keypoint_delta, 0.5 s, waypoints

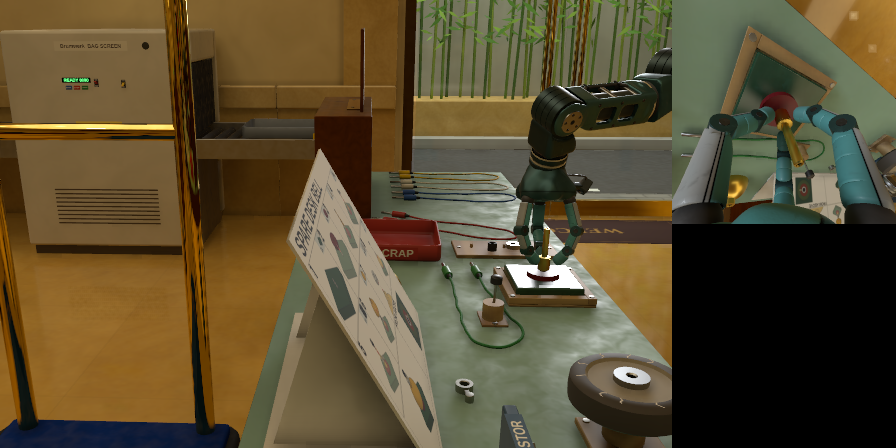R 351 379 1048, -1 96 -28, -6 -28 -96, 27, tips 0 -21 153, 19 11 153, -19 11 152. Base. Camera 1323, 0 29 96, 100 0 0

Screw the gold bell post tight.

R469500481524499509600501559t500500500i499500500m501499500 B500500500
